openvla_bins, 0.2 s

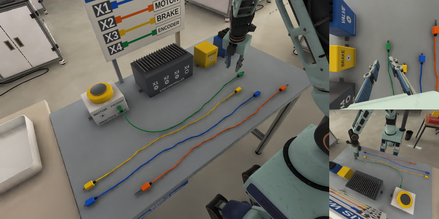R 331 -213 871, 24 42 87, 76 47 -44, 36. Base. Camera 651, -9 -64 -76

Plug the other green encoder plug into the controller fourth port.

156 117 136 131 154 144 66 128 128 128
